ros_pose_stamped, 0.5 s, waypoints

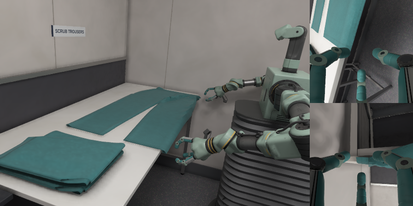R 424 -616 813, 76 -20 -62, 52 75 40, 48, tips 0 -32 147, 28 16 147, -28 16 147. L 416 355 805, 77 -28 -58, -57 -72 -41, 48, tips 0 32 147, 28 -16 147, -28 -16 147. Base. Camera 269 1210 1299, 30 -90 -31, -94 -34 8
right_pose: {position: {x: 0.4244, y: -0.6162, z: 0.8131}, orientation: {x: 0.346, y: 0.830, z: 0.058, w: 0.434}}
right_gripper: {position: 0.0483}
right_thumb: {thumb_x: 0.0000, thumb_y: -0.0321, thumb_z: 0.1470}
right_index: {index_x: 0.0279, index_y: 0.0161, index_z: 0.1469}
right_middle: {middle_x: -0.0277, middle_y: 0.0162, middle_z: 0.1466}
left_pose: {position: {x: 0.4163, y: 0.3549, z: 0.8048}, orientation: {x: -0.805, y: 0.374, z: -0.458, w: 0.039}}
left_gripper: {position: 0.0481}
left_thumb: {thumb_x: 0.0000, thumb_y: 0.0319, thumb_z: 0.1470}
left_index: {index_x: 0.0282, index_y: -0.0157, index_z: 0.1468}
left_middle: {middle_x: -0.0279, middle_y: -0.0157, middle_z: 0.1467}
base: {forward: 0.0000, left: 0.0000, turn_left: 0.000}

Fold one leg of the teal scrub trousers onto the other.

right_pose: {position: {x: 0.4429, y: -0.6237, z: 0.8008}, orientation: {x: 0.311, y: 0.843, z: 0.057, w: 0.436}}
right_gripper: {position: 0.0538}
right_thumb: {thumb_x: 0.0000, thumb_y: -0.0352, thumb_z: 0.1470}
right_index: {index_x: 0.0301, index_y: 0.0173, index_z: 0.1469}
right_middle: {middle_x: -0.0299, middle_y: 0.0173, middle_z: 0.1466}
left_pose: {position: {x: 0.4346, y: 0.3441, z: 0.7960}, orientation: {x: -0.818, y: 0.342, z: -0.458, w: 0.064}}
left_gripper: {position: 0.0540}
left_thumb: {thumb_x: 0.0000, thumb_y: 0.0352, thumb_z: 0.1470}
left_index: {index_x: 0.0302, index_y: -0.0178, index_z: 0.1468}
left_middle: {middle_x: -0.0299, middle_y: -0.0178, middle_z: 0.1467}
